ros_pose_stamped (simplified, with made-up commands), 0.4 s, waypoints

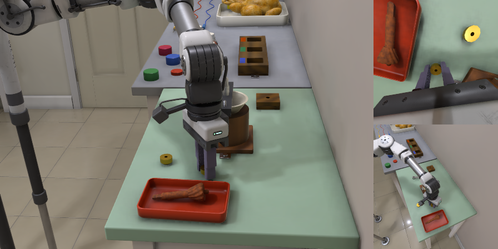R 680 -412 13, 0 0 -100, -36 93 0, 26. Camera 637 -1213 512, 1 90 -44, 100 -4 -5
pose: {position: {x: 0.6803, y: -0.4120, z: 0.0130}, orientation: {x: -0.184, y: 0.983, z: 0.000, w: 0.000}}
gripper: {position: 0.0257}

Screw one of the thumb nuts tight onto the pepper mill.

pose: {position: {x: 0.6861, y: -0.4038, z: 0.0737}, orientation: {x: -0.328, y: 0.945, z: 0.000, w: 0.000}}
gripper: {position: 0.0008}
